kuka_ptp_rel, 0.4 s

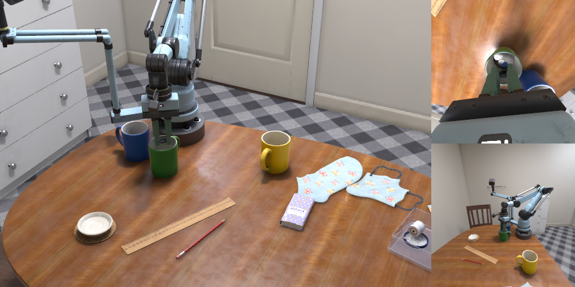R joints 26 -39 110 2 84 163, 182 -83 106, 11 -2 -99, -16 -99 0, 21. Camera 1400 -279 879, -81 23 -54, 28 96 -1

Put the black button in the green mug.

PTP_REL {A1 -0.12, A2 3.79, A3 6.68, A4 -0.01, A5 0.00, A6 0.12}
GRIP(15.5)
